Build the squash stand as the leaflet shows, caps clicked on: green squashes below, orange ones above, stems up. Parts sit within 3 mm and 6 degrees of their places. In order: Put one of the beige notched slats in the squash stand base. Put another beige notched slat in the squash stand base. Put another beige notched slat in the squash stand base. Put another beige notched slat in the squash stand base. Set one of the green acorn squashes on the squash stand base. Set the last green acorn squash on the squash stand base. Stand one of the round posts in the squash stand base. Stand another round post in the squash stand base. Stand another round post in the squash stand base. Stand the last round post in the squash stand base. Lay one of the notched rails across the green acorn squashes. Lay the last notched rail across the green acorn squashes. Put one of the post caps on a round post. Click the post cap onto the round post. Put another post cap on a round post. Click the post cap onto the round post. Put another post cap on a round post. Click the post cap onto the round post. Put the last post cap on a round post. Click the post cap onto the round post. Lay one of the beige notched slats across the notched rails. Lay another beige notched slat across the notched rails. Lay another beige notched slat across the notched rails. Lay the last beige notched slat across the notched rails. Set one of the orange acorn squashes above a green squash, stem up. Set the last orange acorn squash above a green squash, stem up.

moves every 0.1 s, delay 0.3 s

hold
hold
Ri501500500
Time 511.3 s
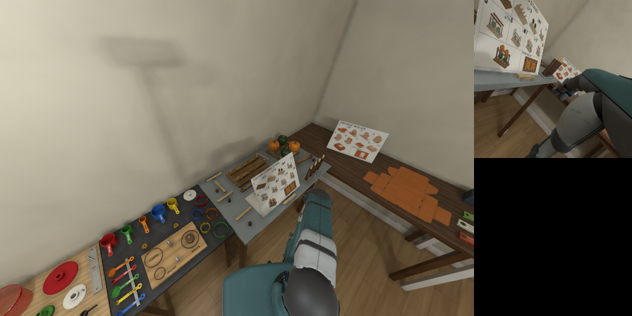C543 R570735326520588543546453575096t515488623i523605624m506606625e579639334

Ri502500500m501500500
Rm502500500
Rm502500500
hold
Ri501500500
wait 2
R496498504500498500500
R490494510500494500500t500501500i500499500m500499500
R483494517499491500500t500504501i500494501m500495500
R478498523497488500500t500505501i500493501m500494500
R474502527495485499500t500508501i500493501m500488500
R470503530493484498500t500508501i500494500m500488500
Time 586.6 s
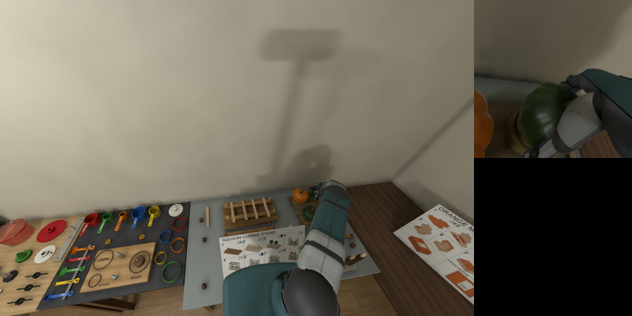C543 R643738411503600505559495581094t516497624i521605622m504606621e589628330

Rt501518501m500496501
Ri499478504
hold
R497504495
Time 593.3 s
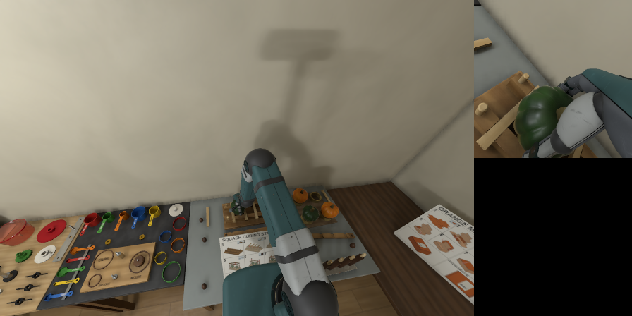C543 R502730381503600492471509595092t516494625i521601624m504601624e518590338

Rt500497499i500504500m500504500
Rt500493498i500512497m500510498
Rt498484492i500514494m500514495
Rt499487492i500508495m500509496
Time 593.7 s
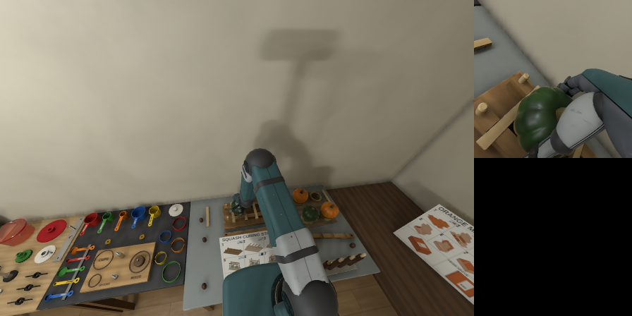C543 R502730381503600492471509595096t516490624i522603623m504603624e518590338

Rt500494496i500502498
Rt501501500
Rt499503501
Rt500502500
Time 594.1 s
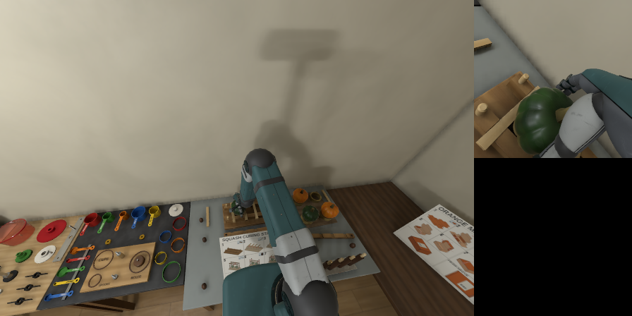C543 R502730381503600492471508595096t515476617i521615619m504616620e518590338

Rt501500500
hold
hold
R500492503t499500500
R499483506
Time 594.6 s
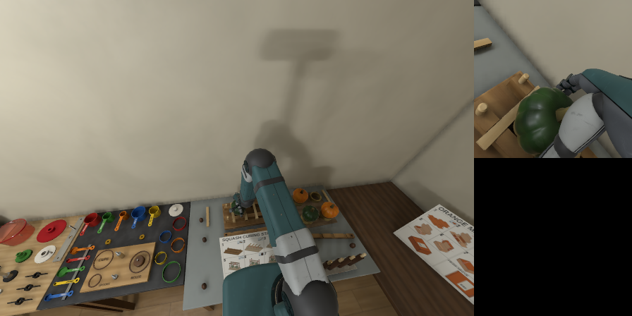C543 R502730381503600492471509595096t515479618i521615619m504616620e518590338

R499476505
R500473501
R500471500
R502472500
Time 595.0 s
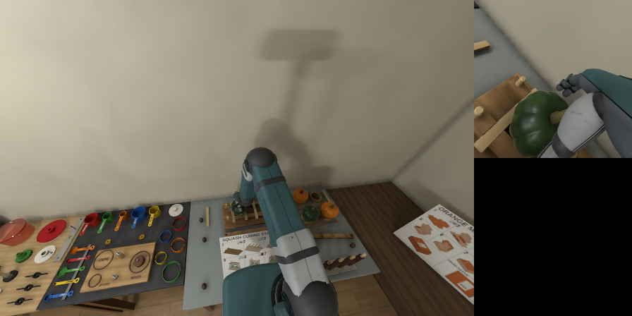C543 R502727382503600492472509595096t515479618i521615619m504616620e518587337

R513479499500503500500
R527486497501506500500t500499500
R541493496502509501500
R550497495502511501500i500501499m501501499
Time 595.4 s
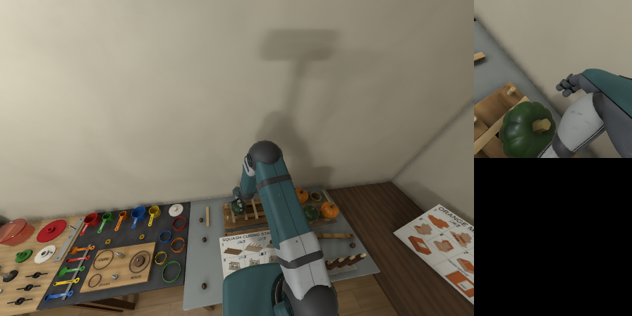C543 R502715383503600492472508596096t515479618i521615619m504616620e520577333

R555499495502512500500
R556500495502513500500t500499499
R556501495502513500500m500501500
R556502495501513500500t499499499i500501499m500501500
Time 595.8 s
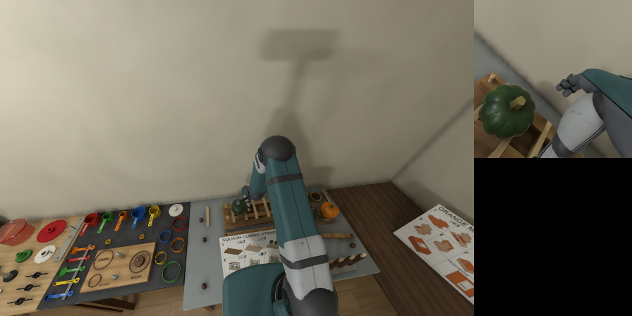C543 R514712382502600494481506598096t515478618i521615619m504616620e529573332

R557502494501513500500t500499499
R557502494502513499500t500499499i500502499m500501499
R557502494502513499500
R557503495501513499500
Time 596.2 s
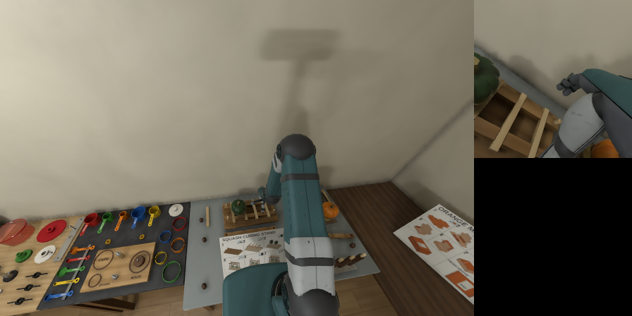C543 R539712379500600497502503600096t515477617i521616618m504617619e542572332

R557503495501513500500t500499500
R556503494502513499500
R556503493502513499500
R556504493501513499500
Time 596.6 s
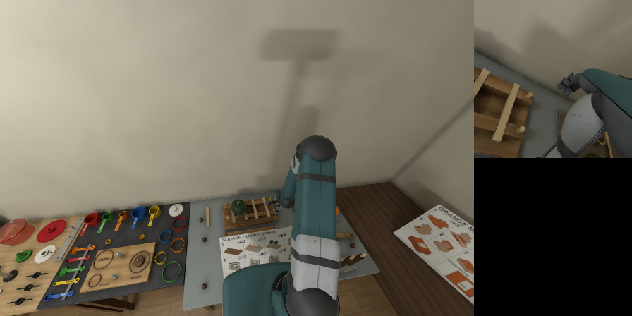C543 R562713377500600499522501598096t515477616i522618617m504618618e556573331

R556504494501512499500
R556504494502512499500
R556504494502511498500
R553505494502510498500
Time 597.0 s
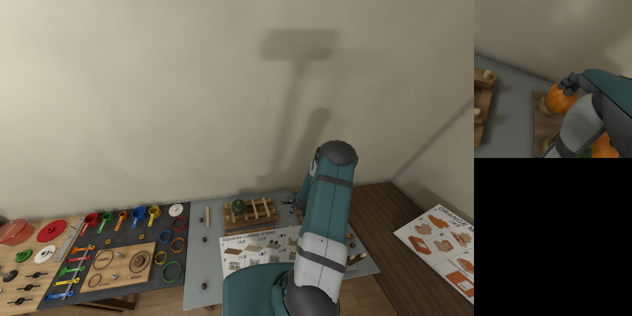C543 R585714374501600501540499592096t515476616i522618617m504618618e569576328

R542506494501508499500
R530506495501506499500
R516503497
hold
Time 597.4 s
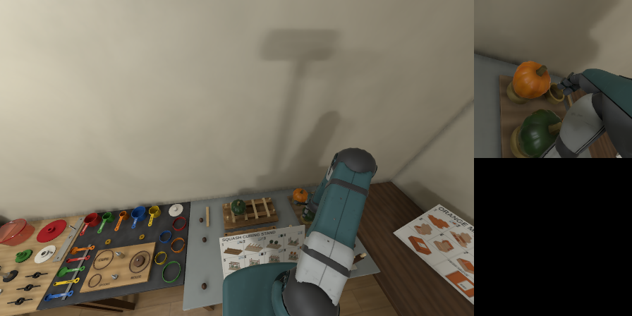C543 R607716372502600503554496584096t515476616i522618617m504618618e581580325

R501500499
hold
hold
hold
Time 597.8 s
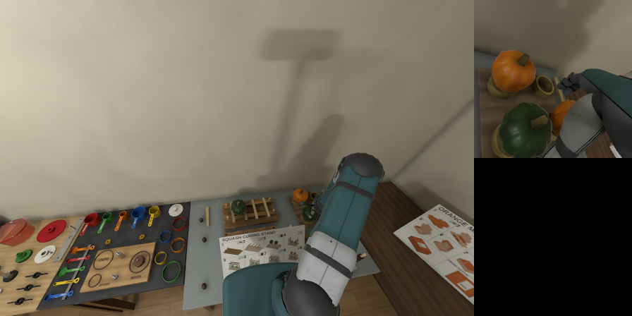C543 R615718371503600504559495581096t515476616i522618617m504618618e585582323

R501510501
R501521502
R502530503
R502533503
R501532502
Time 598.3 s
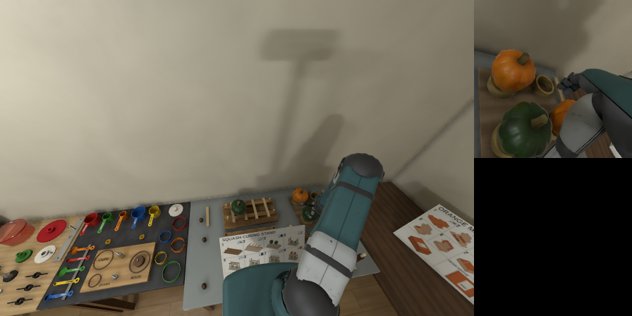C543 R615719371503600504558495581096t515476616i522618617m504618618e585584324

R500529500
R498521498
R498513496
R498506497
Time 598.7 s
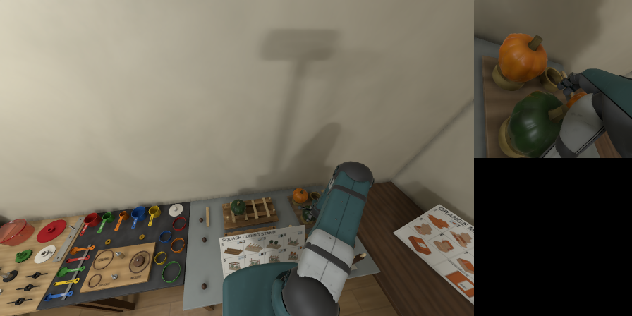C543 R616733372503600504558495581096t515476616i522618617m504618618e588596327

hold
hold
Rt500502501i500495503m500496503
Rt500505503
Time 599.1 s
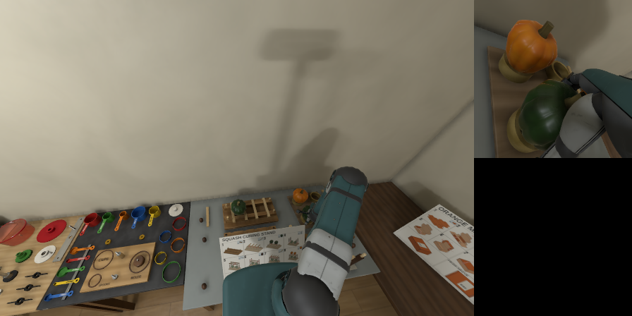C543 R615739371503600504558495581096t515476616i522618617m504618618e589602329

R500500500t500505503i500499500m500495503
Ri500501499m500495503
Rt500502501m500495503
Rm500495503
Rt500499499m500495503
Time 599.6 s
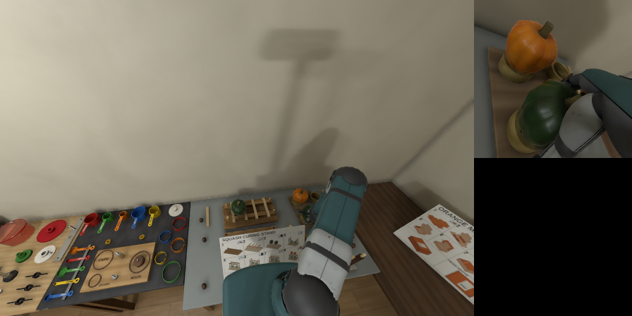C543 R615739371504600504558495581096t515480619i521616618m504614621e589602329

Rt500496498m500495502
Rt500499499m500499500
Rt500509503i499496502m500497500
Rt500521506i499489504m500493500
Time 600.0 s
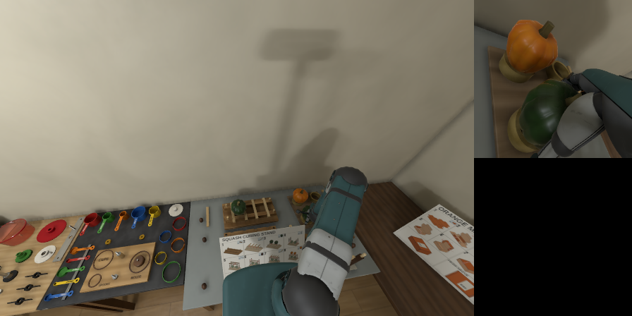C543 R615739371503600504558495581096t515481619i522617617m504608625e589602329

Rt501531506i499482506m500489501
Rt501528504i500483505m500489501
Rt501521501i500485504m500489501
Rt500518501m500488502
hold
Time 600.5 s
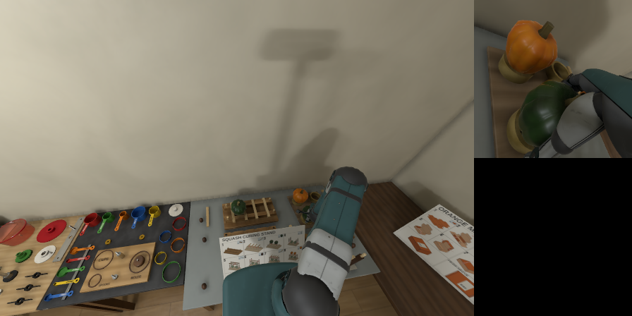C543 R615739371504600504558494581094t515498624i521609620m504604625e589602328

hold
R499496498
R499492498
R499487498
R498483499
R490480502500498500500t501521501i499489503m500490500
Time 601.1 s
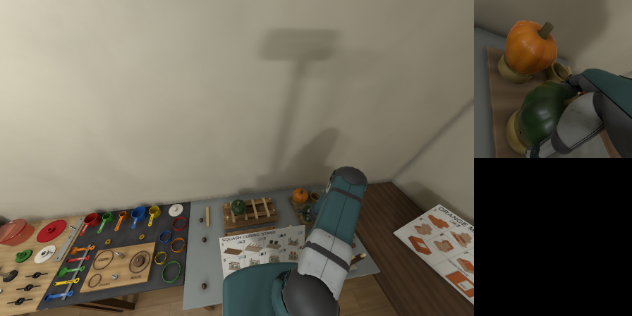C543 R615738371504600504558495581090t515500624i521607621m504603626e589601328

R479480505500496500500
R466477507500493500500
R456477508500491500500
R451479509500490500500
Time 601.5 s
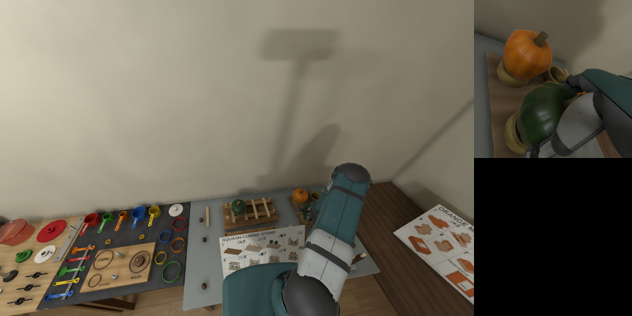C543 R613733371503600504558495582091t515498624i521605621m504602626e587595328

R450482510500490501500
R449484510500489501500
R448485510500488500500
R447486510500488500500
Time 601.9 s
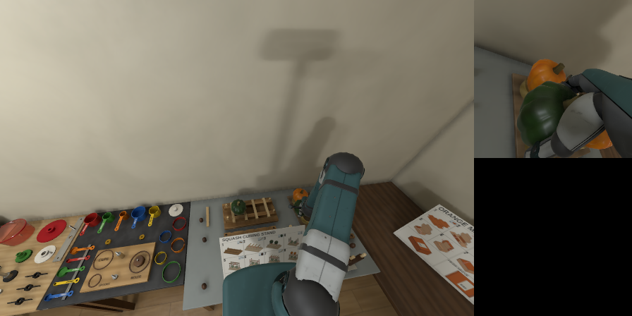C543 R600725374503600504549495587092t516498624i521606621m504603626e577586330

R447487510500488501500
R447490510500488501500
R447492511500488501500t499523501i500489503m501491501
R446497510500488501500
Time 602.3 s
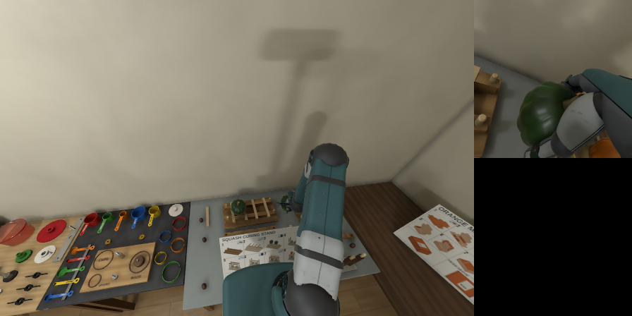C543 R576718379502600505532495595092t516498624i521606621m504603626e564580333

R447502509500488500500
R455511507500490500500
R466518506501493500500
R479522504501496501500
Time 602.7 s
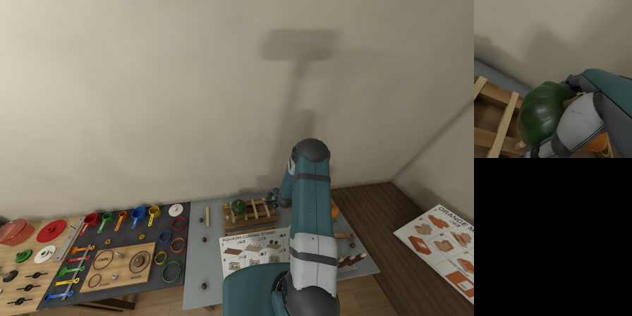C543 R557715382501600505517495598092t515498624i521606621m504603626e551578335

R489520502500498500500
R495512500500499500500
hold
hold
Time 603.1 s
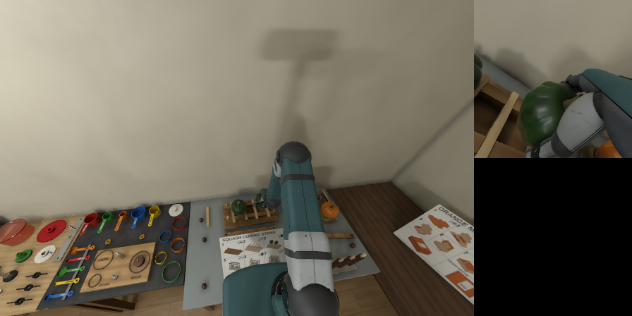C543 R541723386500600505504495600092t515498624i521606621m505603626e543585339

hold
R501504500t501522501m500490500
R502509500499501500500
R501511500
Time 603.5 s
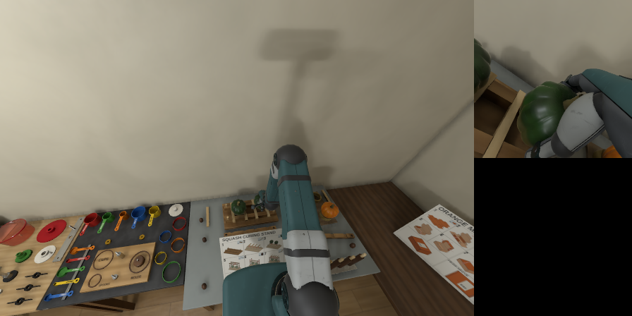C543 R539726386500600505503495600092t514498624i521606621m505603626e542588340

R501510500
R500510500500500500500
R500508500
R500504500
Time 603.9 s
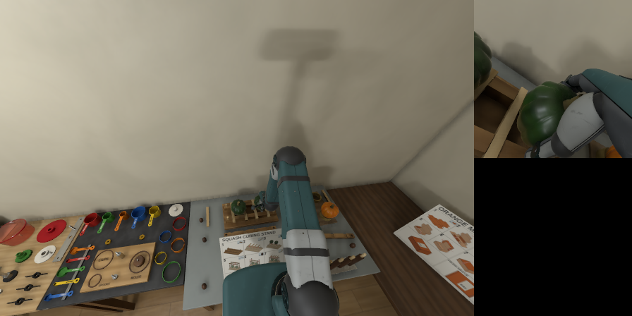C543 R539730386500600504503496600092t515498624i521606621m505603626e542591341

hold
Rt502523501i499489503
R500499500
R500500500t501516502i499492502m500493501
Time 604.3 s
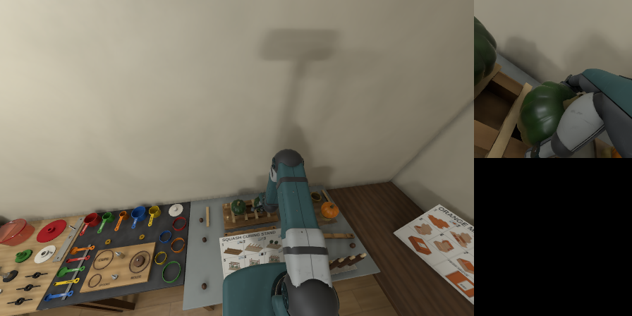C543 R539734386500600504503496600092t515498624i521606621m505603626e542595343

Rt500506501i500497501m500498500
Rt499499500i500501499m500501500
Rt500498500i500503498m500503499
Rt500496500i500505497m500505498
Rt500484494i500517489m500511494
Rt500481492i500516491m500509495
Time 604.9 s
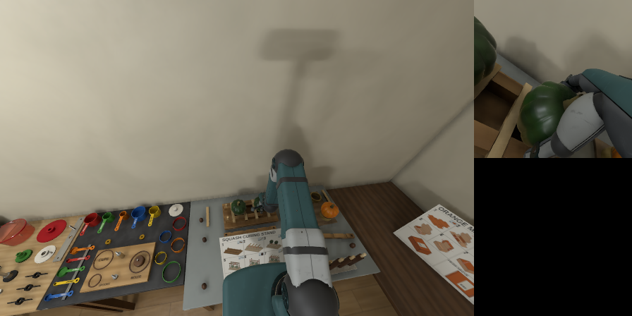C543 R539734386500600504503496600095t515496624i521607621m504604626e542595343

Rt500486493i500509496
Rt500496498i500499503
Rt500502500i500493506
Ri500491506
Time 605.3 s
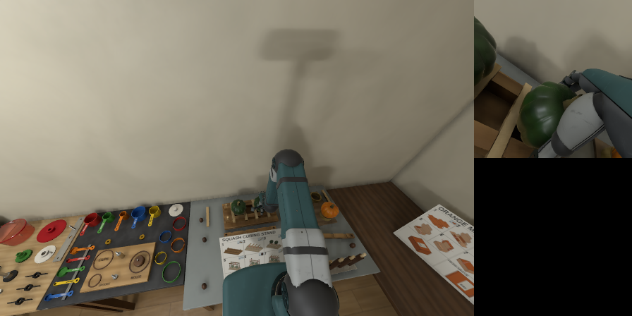C543 R539734386500600504503496600096t515482620i521622612m504613621e542595343

hold
hold
R500491502t498501500i500499501
R501481504
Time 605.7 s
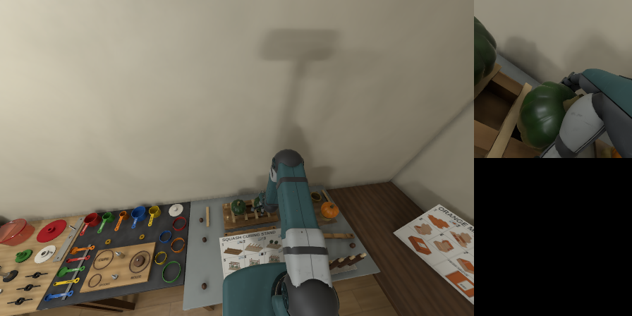C543 R539734386500600504503496600096t515478617i521618617m504615620e542595343

R501475503t499500500
R500472501t502499500
R500471500
R500473500
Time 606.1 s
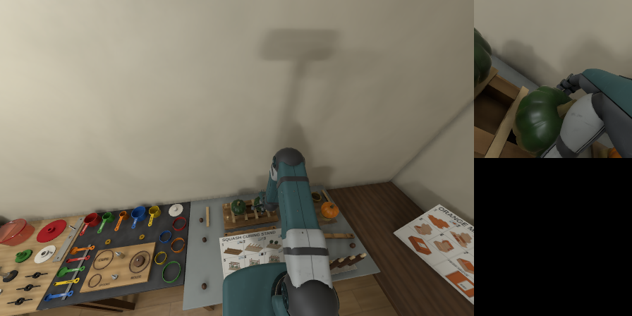C543 R540730387500600504503496600096t514480618i521615619m504615620e542591342

R500483500
hold
hold
hold
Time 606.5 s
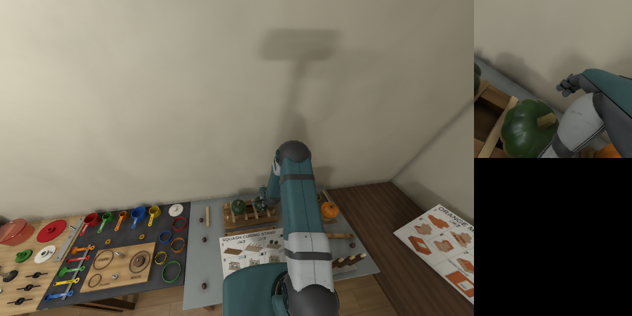C543 R540718387500600504503496600096t515479618i521615619m504615620e542581337

hold
Rt500502502i501497502m500499501
Rt500505504i502494504m501496503
Rt500509505i502490505m502493504
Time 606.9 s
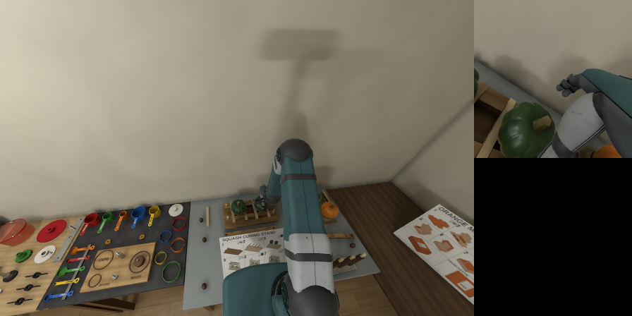C543 R540717387500600504503496600096t516479618i521615619m504615620e542579336

Ri502493503m502493504
Rm501495503
hold
hold
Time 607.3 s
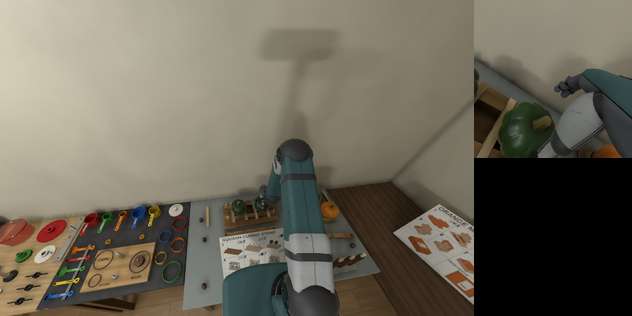C543 R540717387500600504503496600096t515483621i523609623m505611623e542579336

hold
hold
R508496495499502500500i500500501
R517492488498504500500t500504501i500495502m500495500
R530491480498507500500
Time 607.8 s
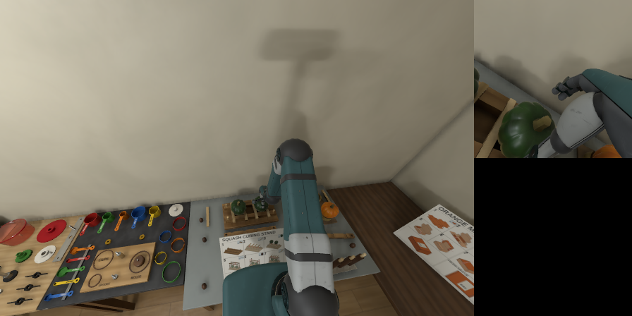C543 R540717387500600504503496600096t515488623i524605624m506607625e542579336

R540492474498510500500t500509501i500492501m500490500
R546494470498512500500m500495500
R547496469497512500500t499506500i500491500m500491500
R548497469497513500500t499505500i500496500m500495500
